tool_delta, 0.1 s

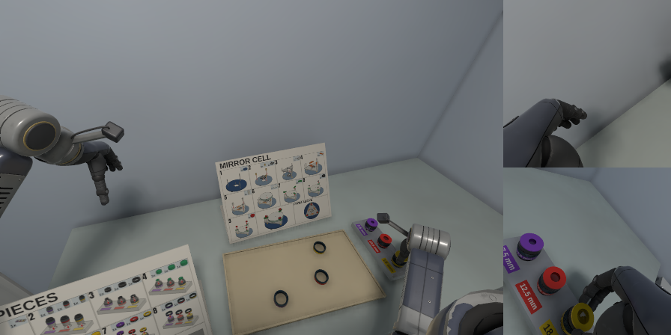R 474 648 362, 0 100 0, 78 1 63, 30, tips 15 24 124, 24 69 125, 6 68 125, -10 43 56, -22 42 51. L -332 352 383, 0 100 0, 24 0 -97, 96, tips 15 12 123, 21 -106 124, 4 -106 125, -13 -107 122, -28 -104 102. Base. Camera 717, 0 63 78, 100 0 0

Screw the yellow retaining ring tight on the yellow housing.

R501500502499500554485t502515497i499493498m500493498r500500500l500500500 L500500500 B500500500
